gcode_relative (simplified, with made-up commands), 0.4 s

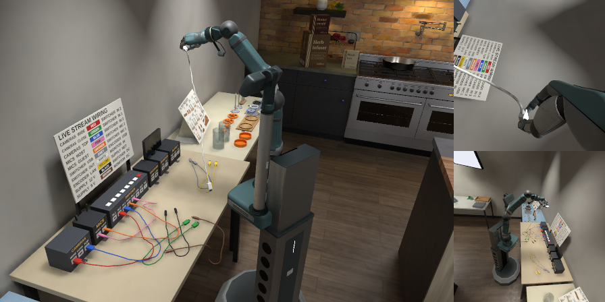R 444 207 1653, 83 -10 -55, 25 94 22, 7, tips 15 31 124, 16 60 125, 7 45 62. Base. Camera -963 1166 2043, 66 -58 -48, -65 -76 3

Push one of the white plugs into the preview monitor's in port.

G91 G1 X-0.1 Y-0.2 Z29.6 A1.9 B-3.4 C-0.1 S0.0
